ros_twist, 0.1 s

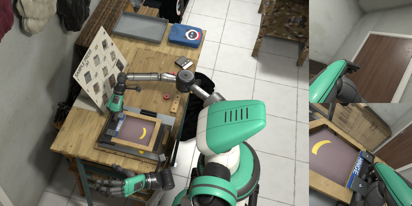R 610 -210 55, 0 -2 -100, 8 100 -2, 19, tips 17 23 107, 17 69 108, 6 45 63, -10 43 56, -22 42 51. L 451 326 457, 99 -12 -9, -15 -89 -44, 96, tips 15 12 123, 21 -106 124, 4 -106 125, -13 -107 122, -28 -104 102. Base. Camera 166 878 1640, 14 -61 -78, -96 -26 4

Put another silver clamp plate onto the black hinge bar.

right_twist: {linear: {x: 0.000, y: 0.000, z: 0.000}, angular: {x: 0.00, y: 0.00, z: 0.00}}
right_gripper: {position: 0.021}
right_thumb: {thumb_x: 0.000, thumb_y: -0.010, thumb_z: 0.002}
right_index: {index_x: 0.000, index_y: 0.000, index_z: 0.000}
right_middle: {middle_x: 0.000, middle_y: 0.000, middle_z: 0.000}
right_ring: {ring_x: 0.000, ring_y: 0.000, ring_z: 0.000}
right_little: {little_x: 0.000, little_y: 0.000, little_z: 0.000}
left_twist: {linear: {x: 0.000, y: 0.000, z: 0.000}, angular: {x: 0.00, y: 0.00, z: 0.00}}
left_gripper: {position: 0.096}
left_thumb: {thumb_x: 0.000, thumb_y: 0.000, thumb_z: 0.000}
left_index: {index_x: 0.000, index_y: 0.000, index_z: 0.000}
left_middle: {middle_x: 0.000, middle_y: 0.000, middle_z: 0.000}
left_ring: {ring_x: 0.000, ring_y: 0.000, ring_z: 0.000}
left_little: {little_x: 0.000, little_y: 0.000, little_z: 0.000}
cmd_vel: {linear: {x: 0.000, y: 0.000}, angular: {z: 0.00}}
